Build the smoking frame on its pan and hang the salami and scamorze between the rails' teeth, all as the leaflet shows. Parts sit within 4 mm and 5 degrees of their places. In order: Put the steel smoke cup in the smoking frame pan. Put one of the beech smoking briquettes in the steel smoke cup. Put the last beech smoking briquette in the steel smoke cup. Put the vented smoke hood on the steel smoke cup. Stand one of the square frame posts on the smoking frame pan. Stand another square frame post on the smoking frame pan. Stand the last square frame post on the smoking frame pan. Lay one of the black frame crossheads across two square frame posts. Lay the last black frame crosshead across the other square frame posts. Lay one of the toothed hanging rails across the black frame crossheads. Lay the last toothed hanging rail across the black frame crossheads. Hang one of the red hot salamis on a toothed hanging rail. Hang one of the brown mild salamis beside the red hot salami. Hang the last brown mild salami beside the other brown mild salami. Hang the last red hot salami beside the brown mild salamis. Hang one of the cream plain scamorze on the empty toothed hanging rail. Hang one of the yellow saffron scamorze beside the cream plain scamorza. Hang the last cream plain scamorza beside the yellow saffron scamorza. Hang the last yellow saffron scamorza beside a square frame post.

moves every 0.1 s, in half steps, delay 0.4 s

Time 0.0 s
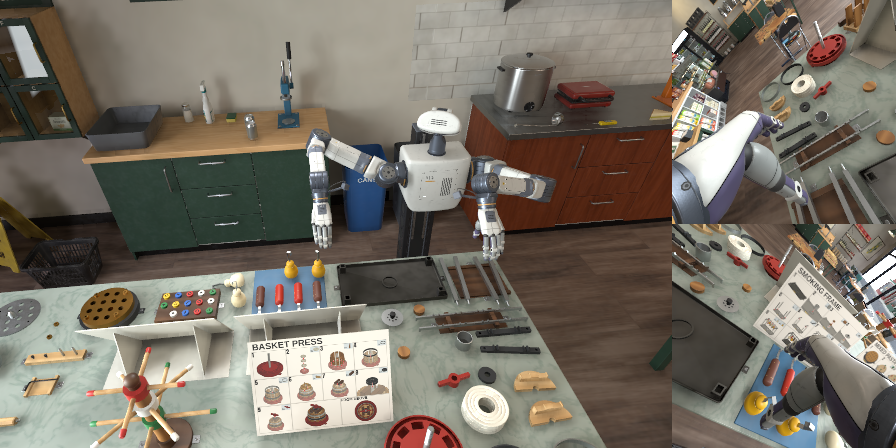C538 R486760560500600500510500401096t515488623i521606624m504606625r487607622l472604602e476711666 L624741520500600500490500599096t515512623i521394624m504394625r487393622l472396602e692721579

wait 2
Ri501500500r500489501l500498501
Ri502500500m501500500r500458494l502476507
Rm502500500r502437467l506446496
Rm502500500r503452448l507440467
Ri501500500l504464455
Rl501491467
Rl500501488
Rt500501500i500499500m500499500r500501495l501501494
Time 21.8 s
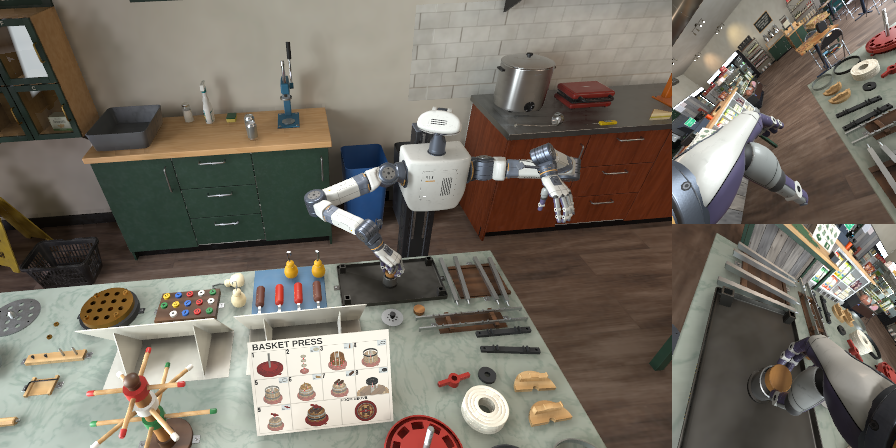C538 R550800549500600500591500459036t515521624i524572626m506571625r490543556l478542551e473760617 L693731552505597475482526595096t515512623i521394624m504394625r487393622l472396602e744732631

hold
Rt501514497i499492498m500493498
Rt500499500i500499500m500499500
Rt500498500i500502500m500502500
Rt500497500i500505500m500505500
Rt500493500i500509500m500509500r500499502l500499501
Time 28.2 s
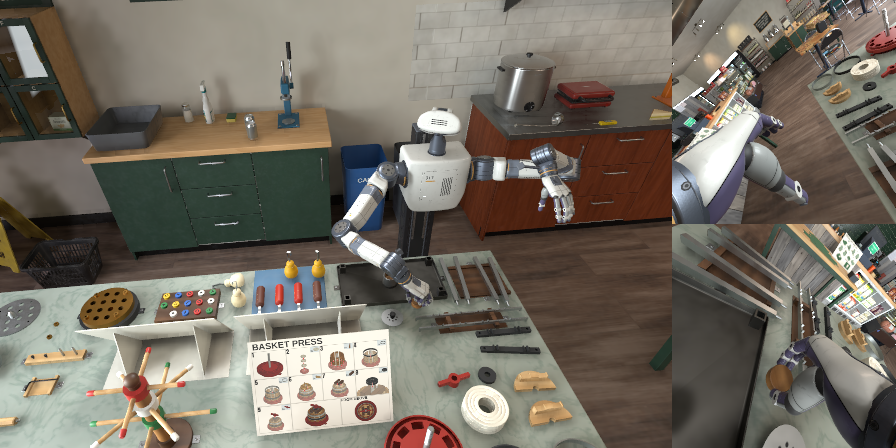C538 R571806516500600500598500480036t515522624i524572625m506573625r490543556l478541551e503776583 L694731551505597475482526595096t515512623i521394624m504394625r487393622l472396602e744732631

R446472587500516500500
R453490573501512502500
R466512552501508502500
R481522526
R493518510
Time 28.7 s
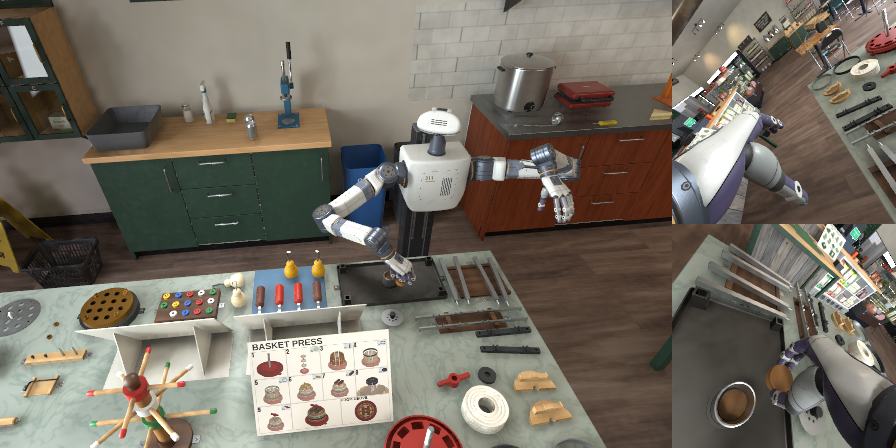C538 R558797538501600500594500465036t515522624i524572625m506573625r490543556l478541551e482768603 L693731552505597475482526595096t515512623i521394624m504394625r487393622l472396602e744732631

R498506501t503529491
hold
hold
hold
hold
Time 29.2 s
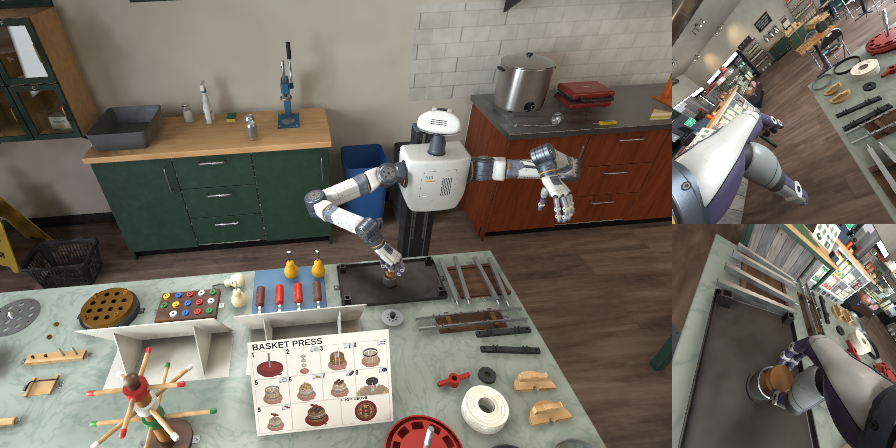C538 R550798549499600500591500459036t515522624i524572625m506573625r490543556l478541551e474761617 L693730552505597475482526595096t515512623i521394624m504394625r487393622l472396602e744732631

hold
R501504502
R499508503501502497500
R499512503
R501514502
R500514500
R500514500
hold
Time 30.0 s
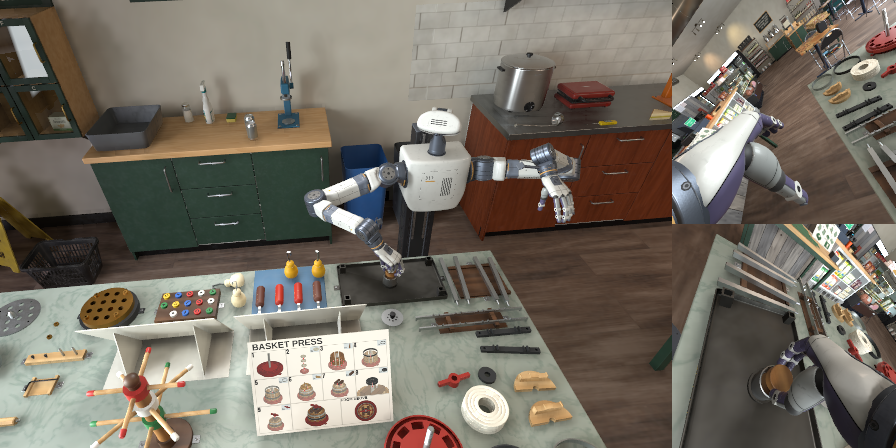C538 R550799549500600501591500459036t516522624i524572625m506573625r490543556l478541551e473760617 L693731552505597475482526595096t515512623i521394624m504394625r487393622l472396602e744732631

hold
hold
Rt502523494i498488497m500488496
Rt500508499i499496499m500496499
Rt500499500i500501500m500501500
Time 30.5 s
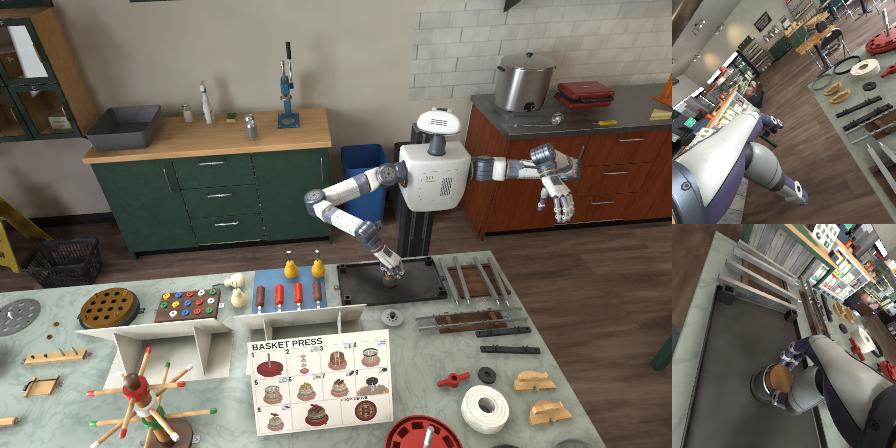C538 R550802550501600501591500458036t516522624i524572625m506573625r490543556l478541551e473761618 L693730552505597475482526595096t515512623i521394624m504394625r487393622l472396602e744732631

Rt500497500i500503500m500503500
Rt500496500i500505500m500505500
Rt500492500i500508500m500508500r500500503l500500503
Rt500494500i499505500m500505500r500499504l500499503
Rt500497500r500498507l501498506
Rm501499500r500499504
Rt500501500r500501503l500500503
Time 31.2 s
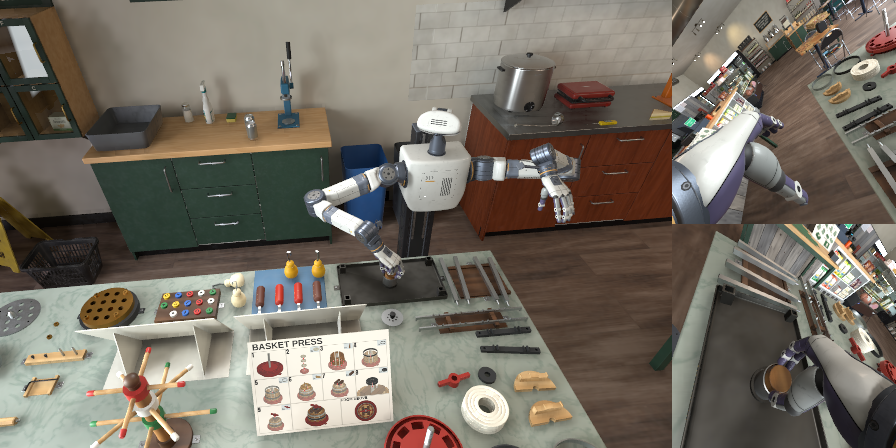C538 R550802550501600501591500458043t516518624i524576625m506576625r490543556l478541551e473761618 L693731552505597475482526595096t515512623i521394624m504394625r487393622l472396602e744732631

R500498500r500500502l500500502
R500484500r500500502
R499468494
R500462470r500499501l500500501
R498468440r500499501
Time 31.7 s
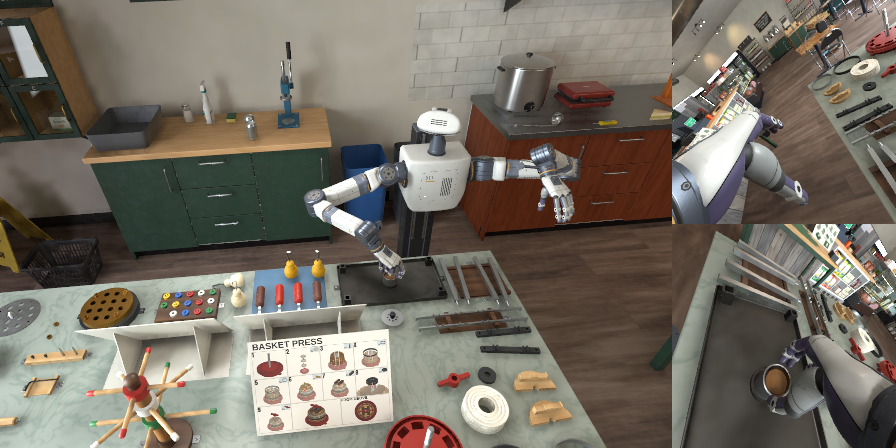C538 R550802549501600501591500458053t515513624i523581625m507580625r490541563l479539558e473761618 L693731552505597475482526595096t515512623i521394624m504394625r487393622l472396602e744732631

R497486409r500499501
R496502391
R496512382498498501500
R495512380e563520415
R496512382e565508419
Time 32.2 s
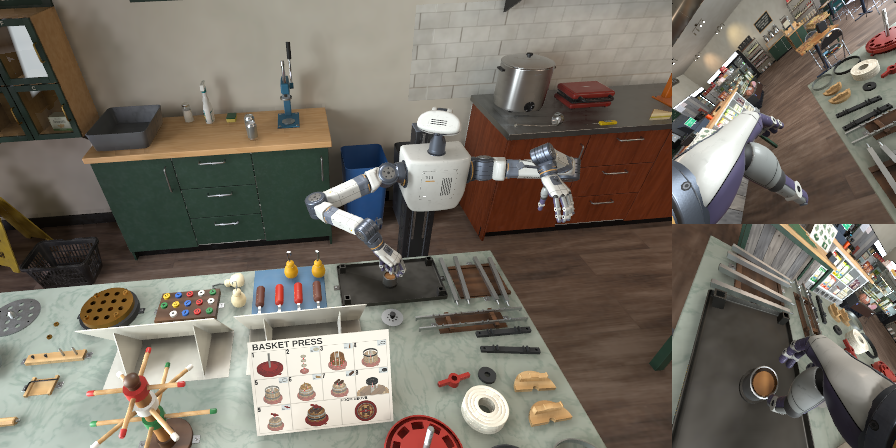C538 R550795544501600500591500458052t516513624i523581625m507580625r490540565l478539559e475763613 L693730552505597474482526595096t515512623i521394624m504394625r487393622l472396602e744732631

R496512386
R497522409
R499532437
R498526470
hold
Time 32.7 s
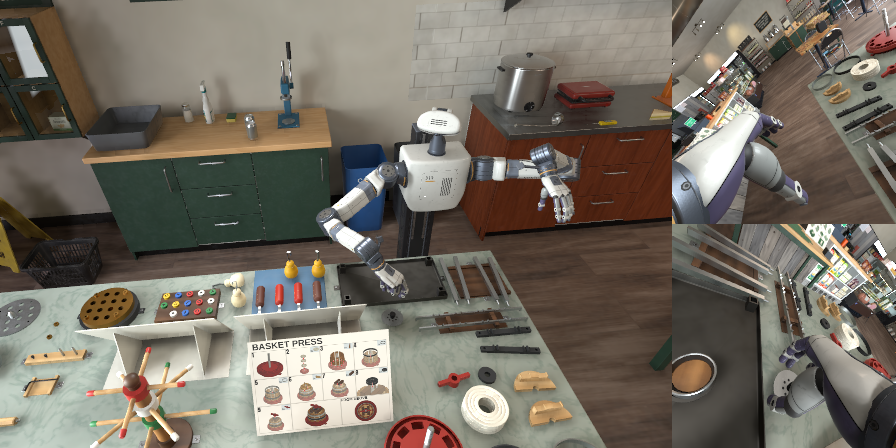C538 R549797516501600501591499459052t516513624i523581625m507580625r490540566l478539560e490770593 L693730552505597475482526595096t515512623i521394624m504394625r487393622l472396602e744732631

hold
R500500500
hold
R499500498501500502500
hold
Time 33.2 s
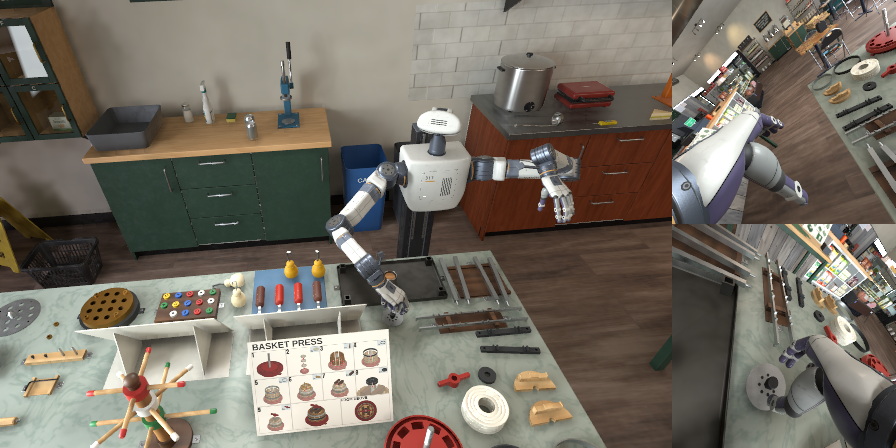C538 R548802503501600500591499459052t516513624i523581625m507580625r490540566l478539560e499771584 L693731552505597475482526595096t515512623i521394624m504394625r487393622l472396602e744732631

hold
hold
R498518501t499505500i500495500m500495500
R496536502499500498500
R496542502t500505500i500495500m500495500
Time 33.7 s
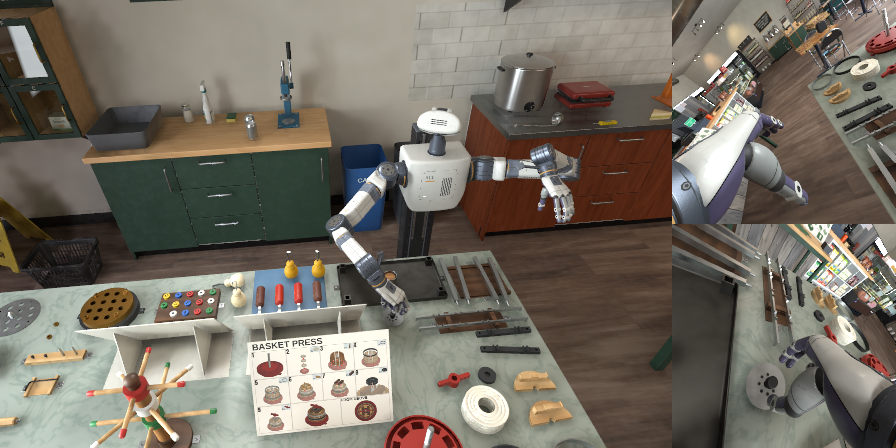C538 R548802503500600500591500459052t516513624i523581625m507580625r490540566l478539560e499771584 L693731552505597475482526595096t515512623i521394624m504394625r487393622l472396602e744732631

R498534501t500504500i500495500m500496500
R500520500t500502500i500499500m500498500
Rt501511498i500495499m499494498r500500498l501500498
Rt500503500i500498500m500498500r499500500l501500500
Rt501509498i500494499m500495499r500501498l500500498
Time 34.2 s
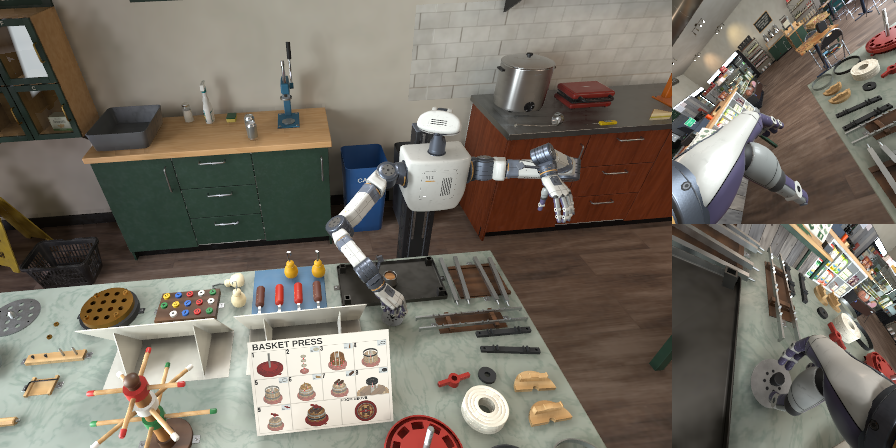C538 R548808503501600500591499459041t515518624i523575625m507575625r490540566l478539560e499773585 L693731552505597475482526595096t515512623i521394624m504394625r487393622l472396602e744732631

Rt499496501i500501501m500502501r500500501l500500501
Rt501511501i498494501m497493501
Rt501511501i498494500m497493501
Ri499493500m498492500
Rt500508499i500493500m500491499
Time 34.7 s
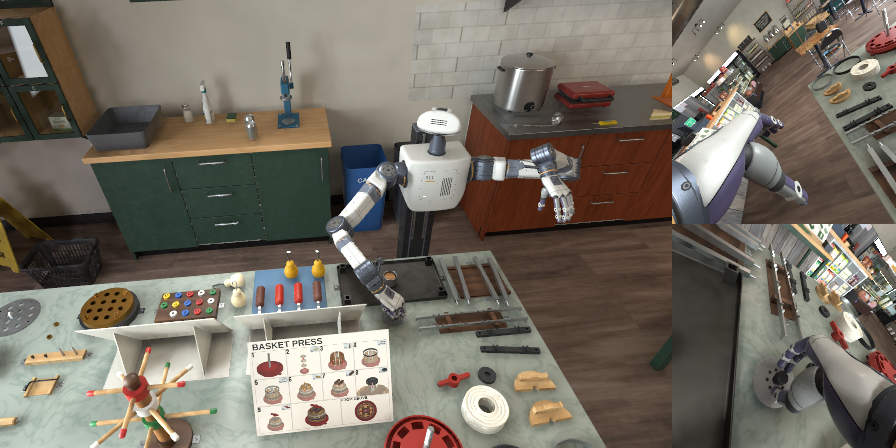C538 R548810503501600500591499459026t516527623i523569625m506569624r490540564l479539558e499774586 L693731552505597475482526595096t515512623i521394624m504394625r487393622l472396602e744732631

Rt500511498m501491499
Rt500516496i499493500m501491499
Rt501520494m501490497
Rt500520494i499492499
Rt499519494i499490498
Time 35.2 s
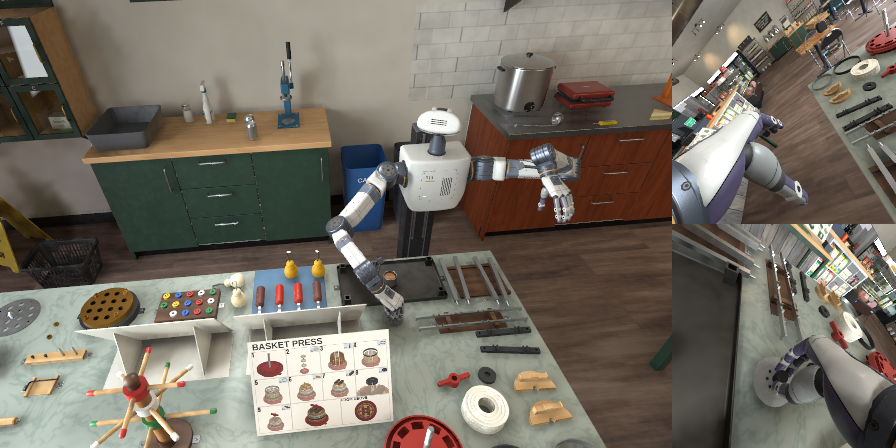C538 R548809503501600500591499459014t516533625i522564626m503562627r490540566l479539560e499774586 L693730552505597475482526595096t515512623i521394624m504394625r487393622l472396602e744732631

Rt498518493
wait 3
R500472504
R502442514
R503414536
R503414562
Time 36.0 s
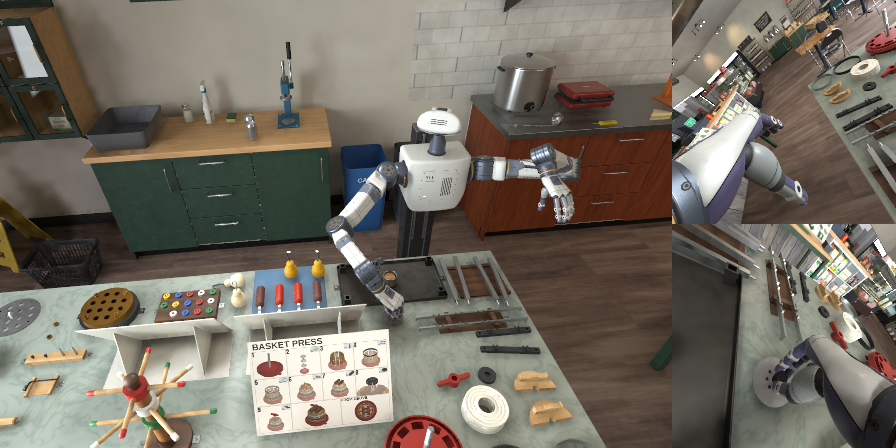C538 R548809503501600500591499459013t516534625i522563628m504561628r490540566l479539560e499774586 L694731552505597475482526595096t515512623i521394624m504394625r487393622l472396602e744732631

R504426588
R505450607e436476563
R506474618
R506490622
R507498621
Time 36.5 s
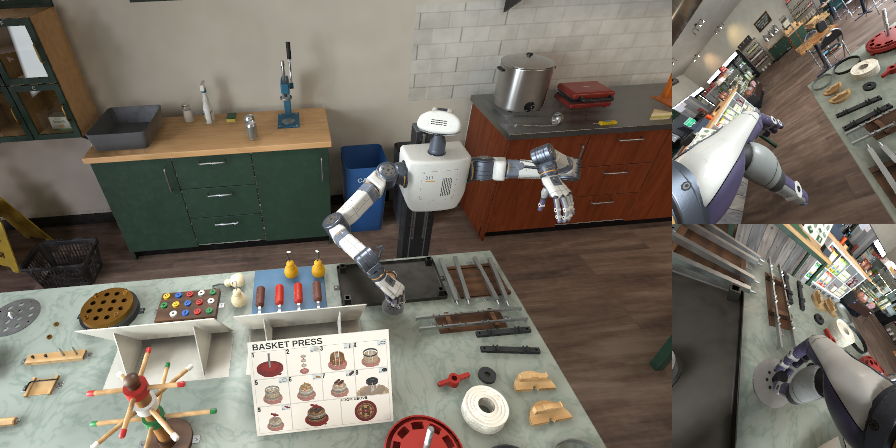C538 R548796509500600499591499459013t515534625i522563628m503562628r490540566l479539560e494770588 L694731551505597475482526595096t515512623i521394624m504394625r487393622l472396602e744732631

R507504615
R505518587
R503530556
R502526525
hold
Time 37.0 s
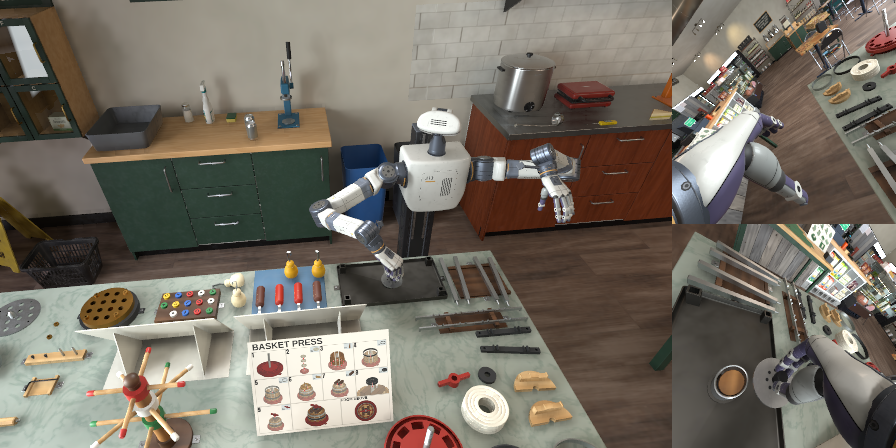C538 R549789537500600499591500459013t515534625i522563628m503562628r490540566l479539560e479764606 L693730552505597475482526595096t515512623i521394624m504394625r487393622l472396602e744732631

R501502502
hold
hold
hold
hold
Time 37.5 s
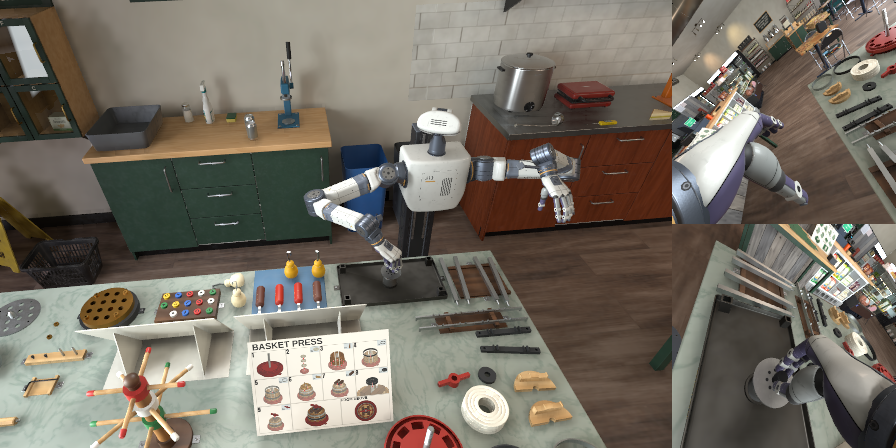C538 R550794550500600500591499459013t515534625i522563628m503562628r490540566l479539560e473760617 L693731552505597475482526595096t515512623i521394624m504394625r487393622l472396602e744732631

R494500496505500491500
R488502492508502483500
R486506489514502483500
R491508489516500486500
R499510492
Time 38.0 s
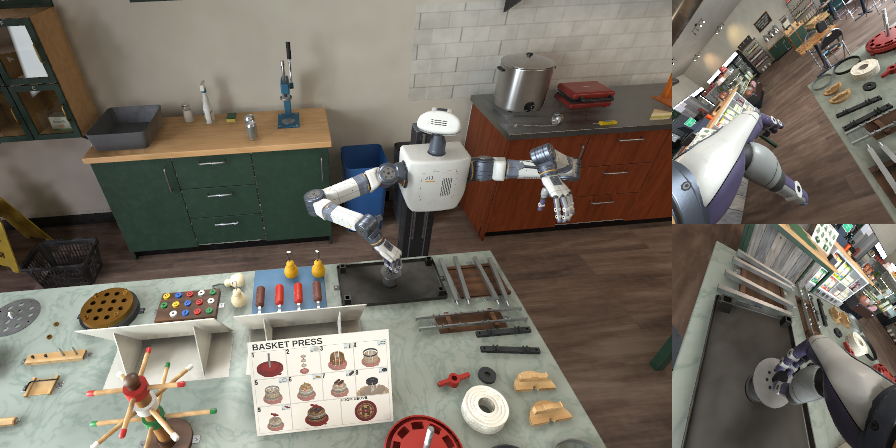C538 R550794550501600500591499459013t515534625i522563628m503562628r490540566l479539560e473760617 L693731552505597475482526595096t515512623i521394624m504394625r487393622l472396602e744732631

R500510496504500498500
R501508502
R502504505
R503502507498500501500
R504502509496500502500
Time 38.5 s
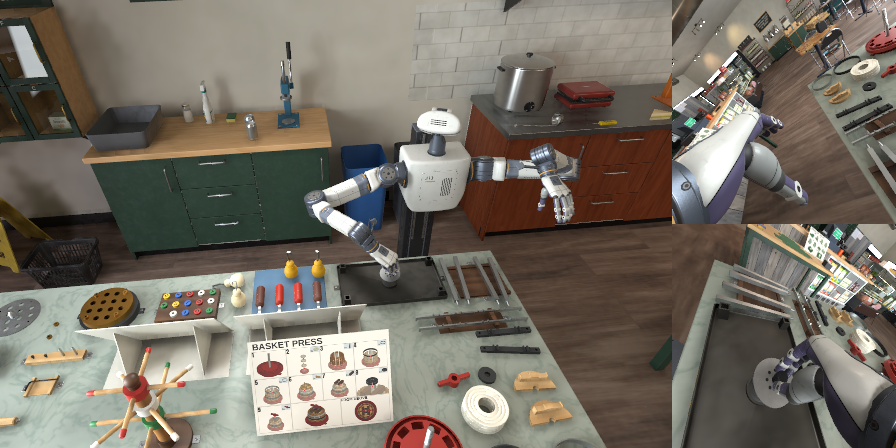C538 R549796548511599510591493459013t515534625i522563628m503562628r490540566l479539560e474761617 L693731551505597475482526595096t515512623i521394624m504394625r487393622l472396602e744732631

R504504509491500504500
R504506509487500506500
R503508507484500507500
R502508505485500506500
R502506504489500505500
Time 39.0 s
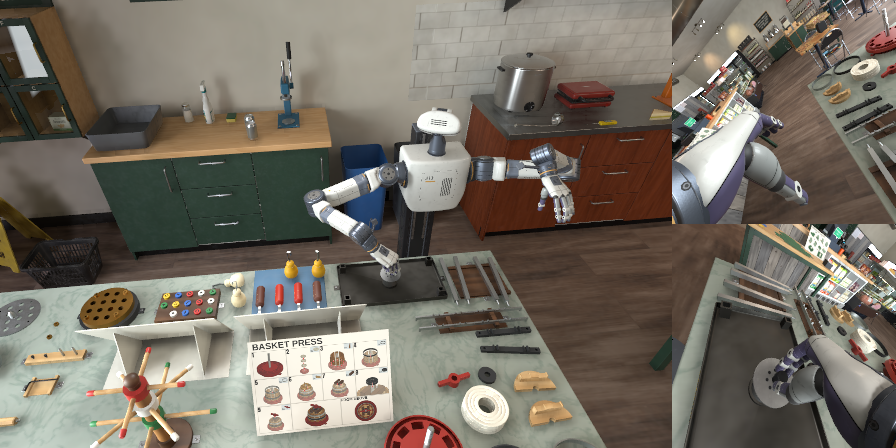C538 R549797549511599508591494458013t515534625i522563628m503562628r490540566l479539560e473761617 L693731551505597475482526595096t515512623i521394624m504394625r487393622l472396602e744732631

R500502500
hold
hold
hold
Rt498503499i499493498m501492497 L525500502
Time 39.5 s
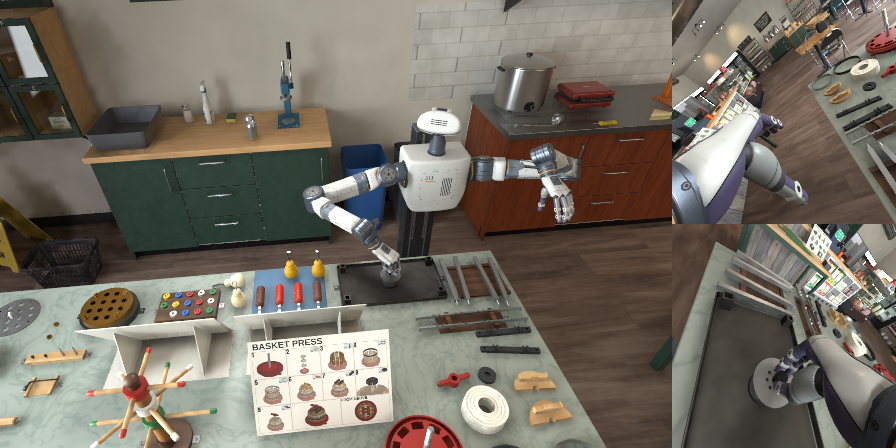C538 R550799550506600497591494459013t515534625i522563628m503562628r490540566l479539560e472758621 L693730552505597475482526595096t515512623i521394624m504394625r487393622l472396602e744732631

Rt499501500i500498500m500497499 L553500505
Rt500499500i500502500m500501500 L580500508
Rt500499500i499504500m499504500 L592500510
R500486500t500497499i499506499m499506499 L596500510
R503470501503500501500t501487498i500515498m501514498 L589500509
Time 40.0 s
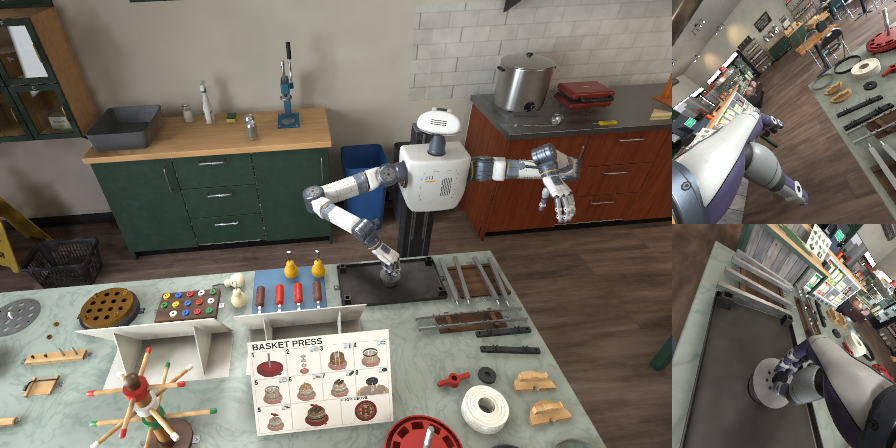C538 R550799550506600497591493459014t515532626i522562628m504561628r490540566l479539560e472758621 L696730552505597475482526595096t515512623i521394624m504394625r487393622l472396602e745733632

R523460498506496499500t501489499i501509498m502509498 L576500508
R549462496511492500500t500494500i502503499m503504499 L557500506
R582476492516486497500e550552410 L534502503
R603490490521484497500t500501500i501498500m501499500
R616500491523482498500
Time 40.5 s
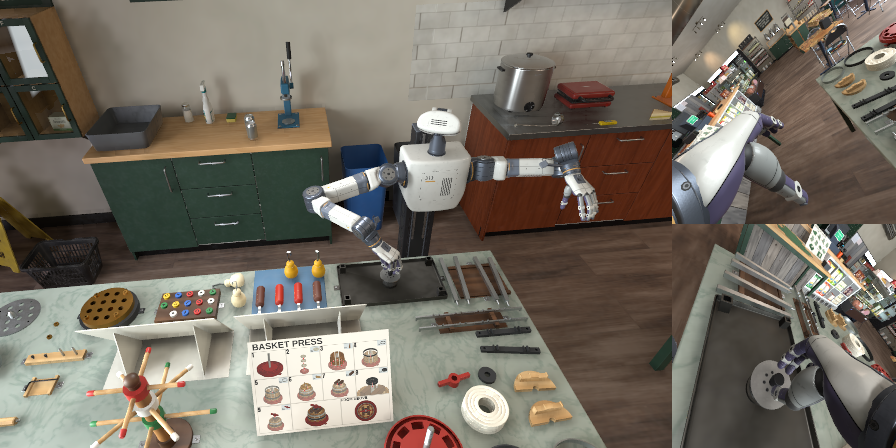C538 R550795550505600498591494459034t515524625i521574626m503572626r490540566l479539560e472758620 L717731554505597475482526595096t515512623i521394624m504394625r487393622l472396602e748737646

R618500490523482498500
R619500492523480498500
R618502490523482497500
R618506490523482497500
R618510490523482497500
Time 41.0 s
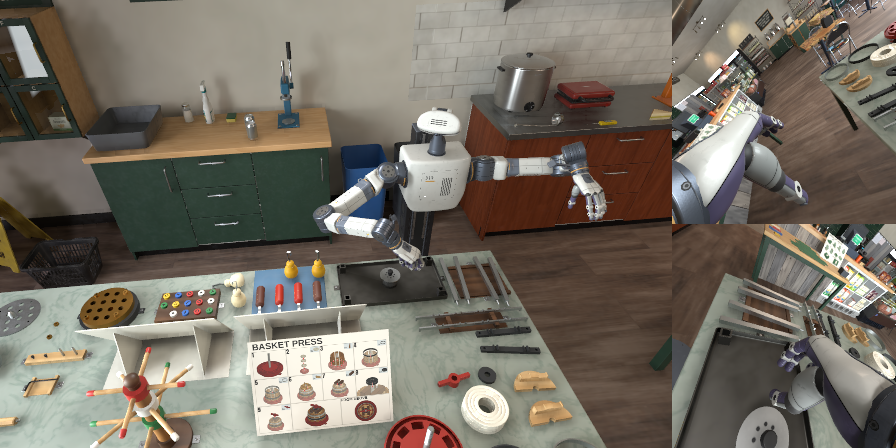C538 R572791549506599514595498470037t515521625i523573626m506573626r490540566l479539560e484769600 L723731555505597475482526595096t515512623i521394624m504394625r487393622l472396602e749738650

R617516492523482498500
R614526491523482497500
R610540491521484497500
R600550493519486498500e600512474
R573552503513488499500
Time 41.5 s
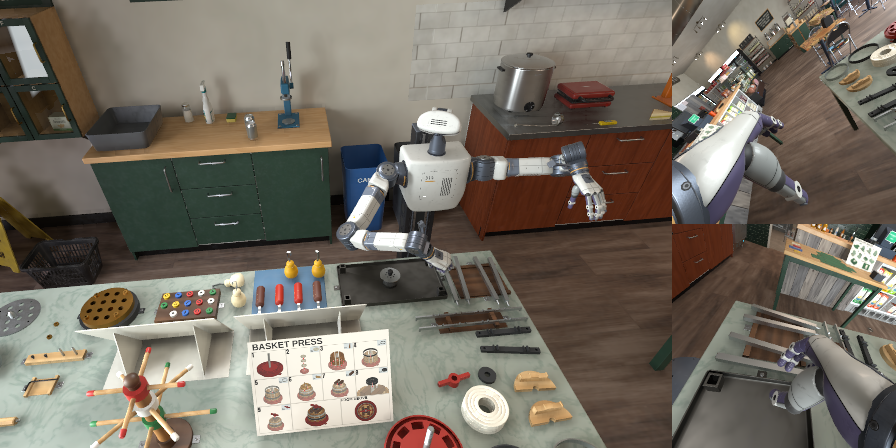C538 R601792547505594534599500485036t515521625i523573626m506573626r490540566l479539560e510776578 L723731555505597475482526595096t515512623i521394624m504394625r487393622l472396602e749738650

R545546509508492499500
R522532510
hold
hold
hold
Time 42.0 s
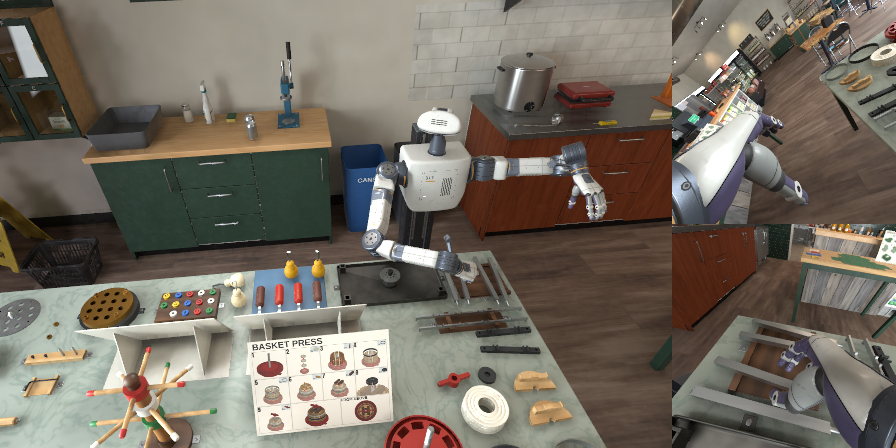C538 R624802547500587549600501498036t515521625i523573626m506573626r490540566l479539560e536779570 L723731555505597475482526595096t515512623i521394624m504394625r487393622l472396602e749738650

L502500499
hold
hold
hold
R499516507499500498500t500503499i500497499m500498499
R497532514t501509498i500494499m500495498r500500499l500500499
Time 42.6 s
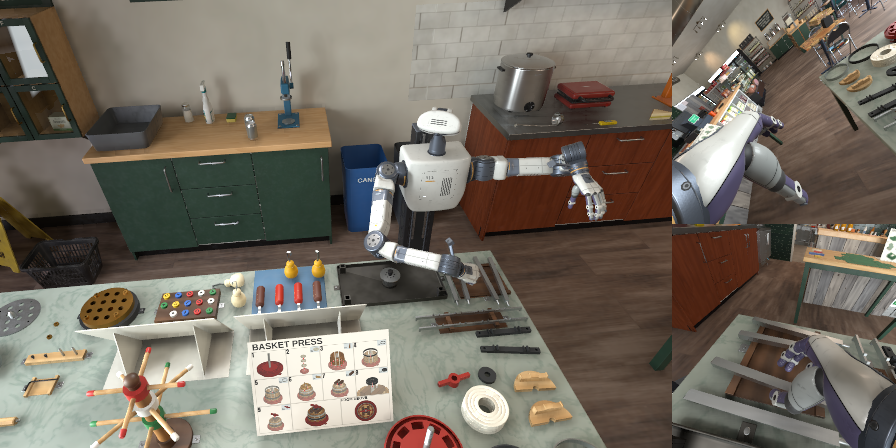C538 R625805548500587550600500499036t515521625i523573626m506573626r490540566l479539560e538781570 L723731555505597475482526595096t515512623i521394624m504394625r487393622l472396602e749738650

R499538518t500503499i500498499m500498499r500501500l501500500
R501530517t500509498i500496499m500496499r500500498l500500498
R500518511t500500501i500499500m500500501r500500501l500500501
Rt500506500i500496500m500497500r500500498l500500499
Rt499494502i500502501m500501501r500500501l500500501
hold
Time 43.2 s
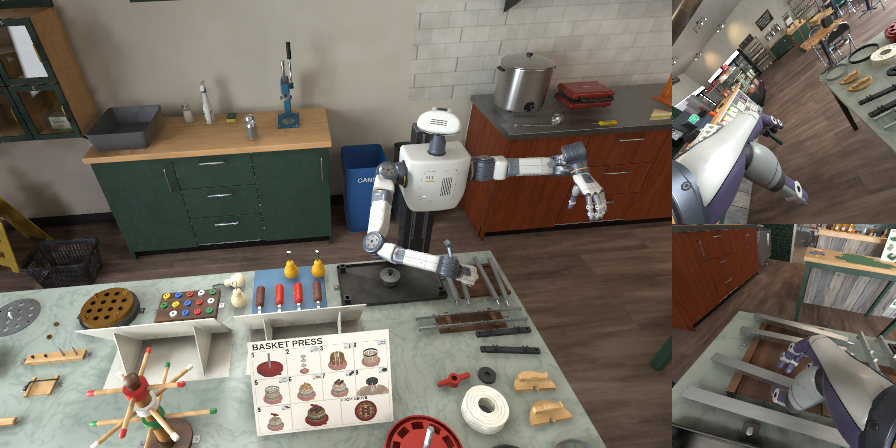C538 R625810550501587550600500499027t516527623i523569625m506570624r490540565l479539559e537784572 L723731555505597475482526595096t515512623i521394624m504394625r487393622l472396602e749738650

hold
Rt500505500i500496500m500495500
hold
Rt500506500i500495500m500495500
Rt500505500i500495500m500495500
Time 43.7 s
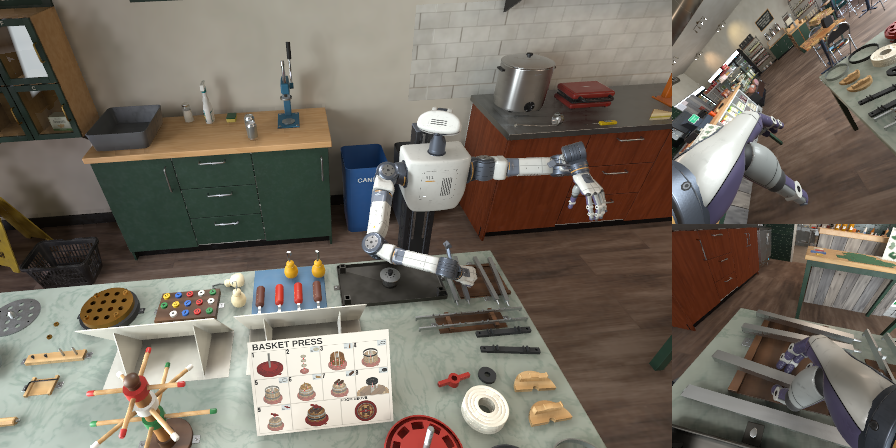C538 R625812551501587550600500499027t515527624i523568625m506569625r490540565l478539559e536786573 L723731555505597475482526595096t515512623i521394624m504394625r487393622l472396602e749738650

Rt500504500i500495500m500495500
Rt500505500i500495500m500498500
Rt501505498i500498499m500498499
Rt501514495i499495498m500494497r500500498l501500498
Rt502521491i498491496m500490495r500500497
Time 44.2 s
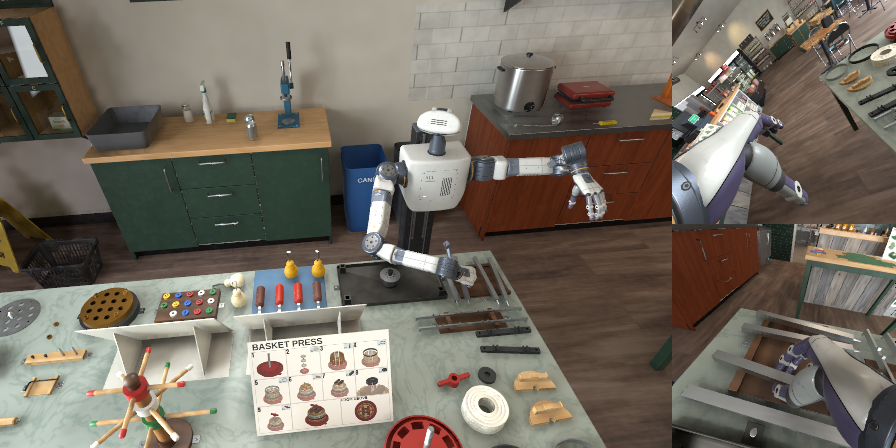C538 R625812551501587550600500499015t515532625i523563625m506563625r490540566l478539559e536786573 L723731555505597475482526595096t515512623i521394624m504394625r487393622l472396602e749738650

Rt502522491i498489496m500490495r500500497l501500497
Rm499489495r500500497
Rt502521492r500500497l501500498
Rr500500497l500500498
Rr500500497l500500498
hold
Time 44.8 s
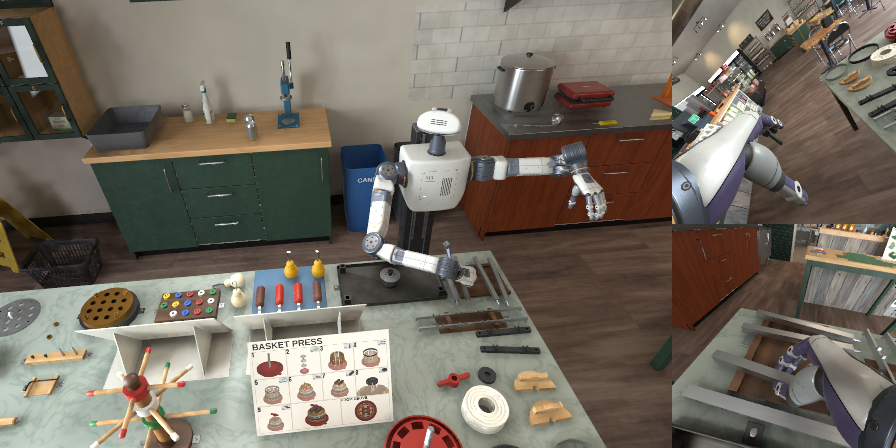C538 R625812551501587550600500499011t515535624i523561625m506561625r490540563l479539557e536786573 L723731555505597475482526595096t515512623i521394624m504394625r487393622l472396602e749738650

Rr500501498l500501498
R500484500
R501456497500502500500
R500434485496504506500r499501499l500501499
R497428469492508517500
R495438450489510525500
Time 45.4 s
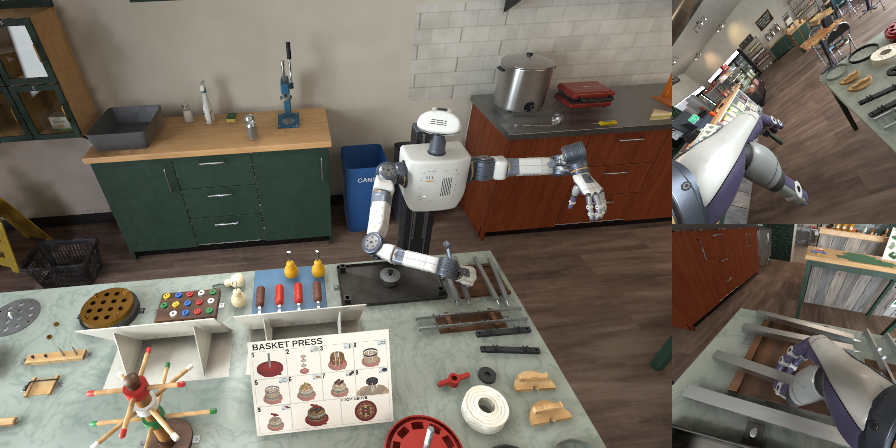C538 R625812551501587550600500499011t515535624i523561625m505561625r490540558l479540553e536786573 L723731555505597475482526595096t515512623i521394624m504394625r487393622l472396602e749738650

R494452437485512531500r500501499l500501499 L500500500
R492464432484514533500
R485470432482516534500
R474470435481516532500e517432479
R460468439479518531500
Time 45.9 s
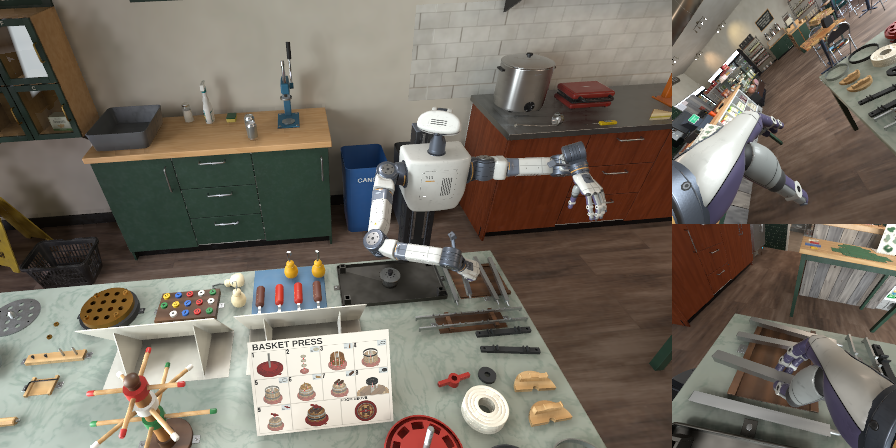C538 R624799546495589546599508494011t515535624i523561625m505561625r490541557l478541552e538777568 L723731555505597475482526595096t515512623i521394624m504394625r487393622l472396602e749738650

R444468442478520529500
R433470446478520529500
R440476459482516523500
R466486478
hold
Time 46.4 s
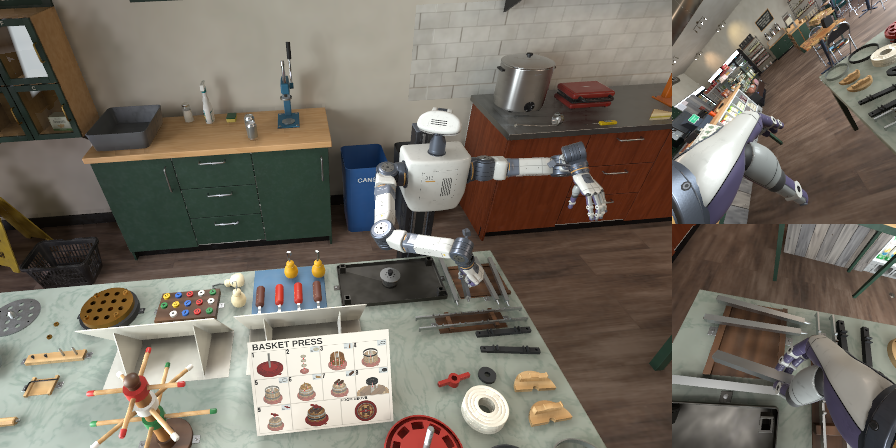C538 R619791529476591535592533478010t515535624i523561625m505561625r490542556l478542551e544760562 L723731555505597475482526595096t515512623i521394624m504394625r487393622l472396602e749739650

R500500500498500501500
hold
hold
Ri499489496r500501499l501498501
R500498500
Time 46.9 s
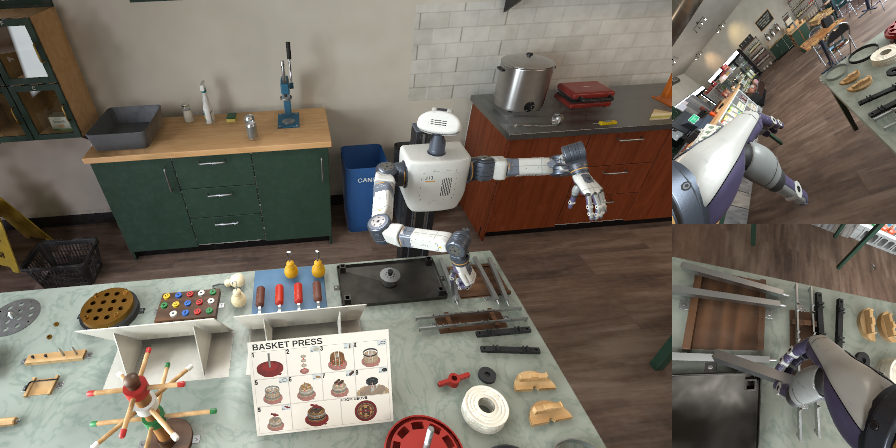C538 R607787521465590528583543464010t515535624i523561625m505561625r490542556l478542551e540754561 L723731555505597475482526595096t515512623i521394624m504394625r487393622l472396602e749739650

Rl501498502
Ri498489496l501499502
Rl501499502
Rl502499501
hold
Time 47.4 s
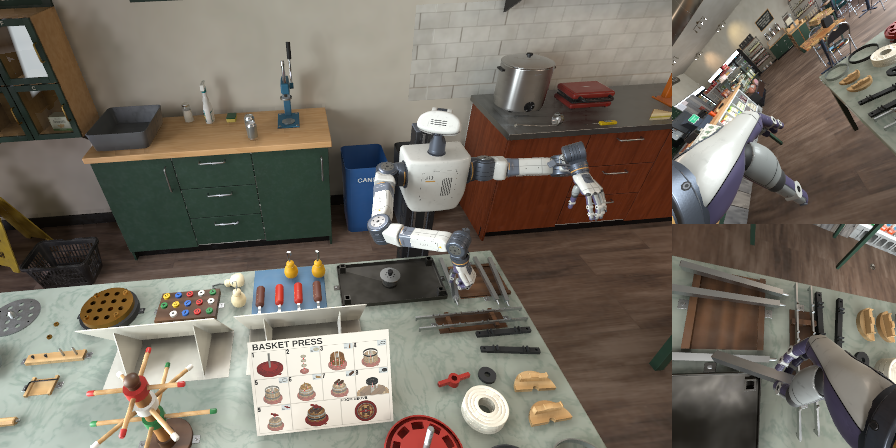C538 R607787521465590527583543464010t515535624i524561625m505561625r490543556l478541552e540754561 L723731555505597475482526595096t515512623i521394624m504394625r487393622l472396602e749739650

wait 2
R467488484491508510500
R431478467482516519500
R405470457476522524500
R401472458476522524500e446466511
R397472460476522524500
R398472462476522524500
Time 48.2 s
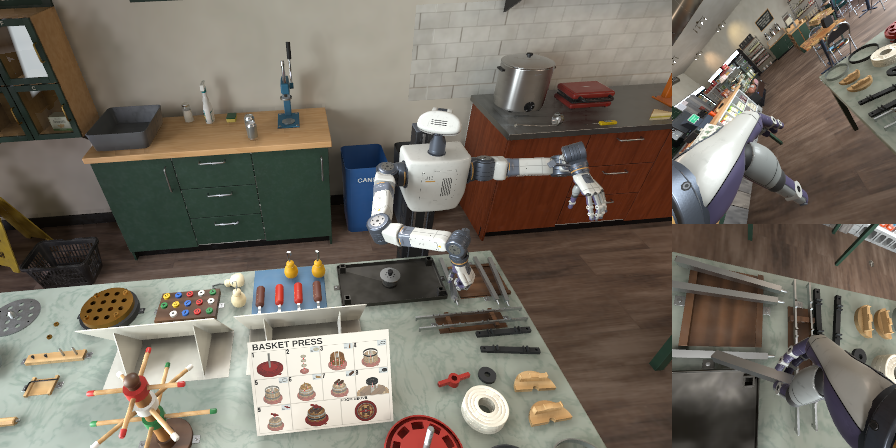C538 R604786519462589525580545460010t515535624i524561625m505561625r490543556l480539554e540753561 L724731554505597475482526595096t515512623i521394624m504394625r487393622l472396602e749739650

R394472463474522525500
R392474467473522523500
R391474471473522523500
R391476476473522523500
R394476483473520523500e444484527
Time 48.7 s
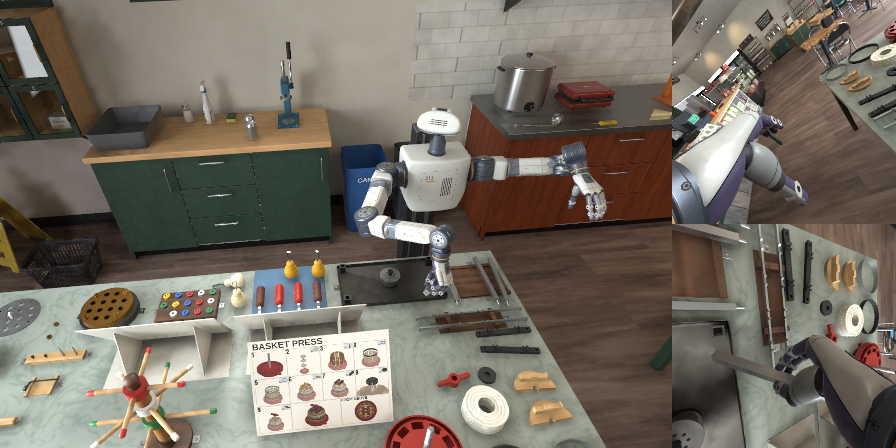C538 R579779508449585515561548437010t515535624i524561625m505561625r490543556l480539554e527746564 L723731555505597475482526595096t515512623i521394624m504394625r487393622l472396602e749739650

R392478488471520524500e441488530
R394480498470518522500e437490536
R397484508470518522500e435494542
R398486521470518522500
R402488534468516523500
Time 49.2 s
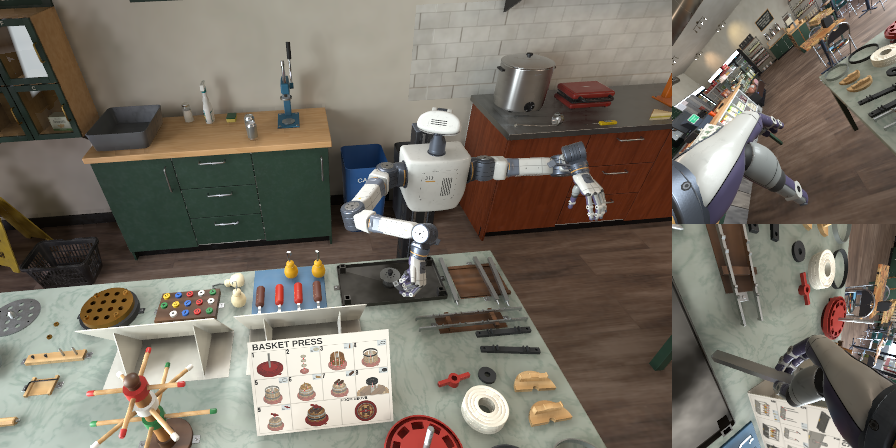C538 R552773502436576507539540417010t515535624i524561625m505561625r490543556l480539554e514742569 L723731554505597475482526595096t515512623i521394624m504394625r487393622l472396602e749738650

R406494554468514523500
R411498570468512521500
R415498575468510521500
R422504571471508519500
R445518553480506513500
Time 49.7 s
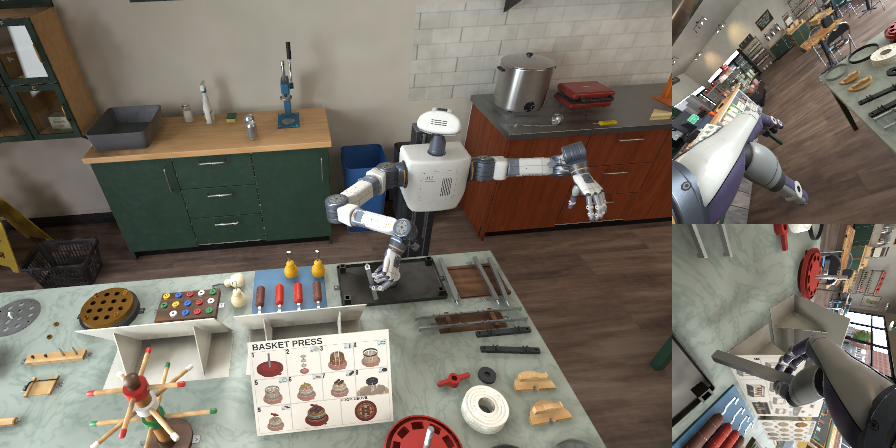C538 R526769506423564499520522405010t515535624i524561625m505561625r490543556l480539554e497741580 L723731554505597475482526595096t515512623i521394624m504394625r487393622l472396602e749738650

R466530532487504510500
R487526515
hold
R500500500500502500500
hold
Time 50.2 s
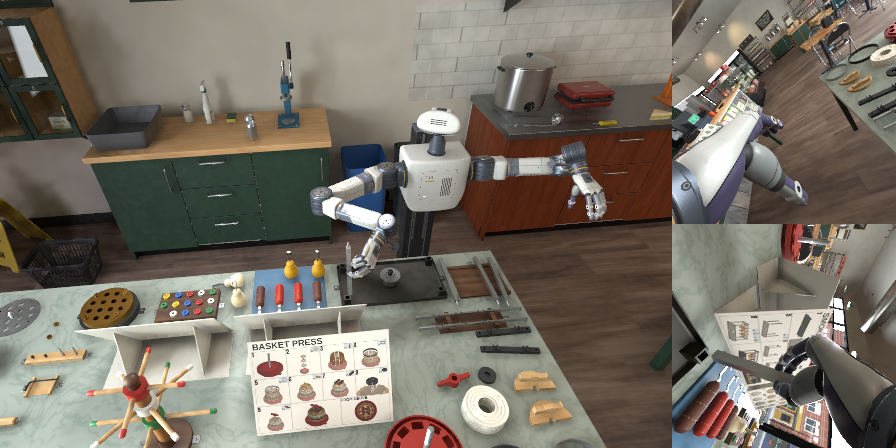C538 R508770521415551491511501401010t515535624i524561625m505561625r490543556l480539554e481745598 L723731555505597474482526595096t515512623i521394624m504394625r487393622l472396602e749738650

hold
hold
hold
R500502500500496500500
R501506502500492500500
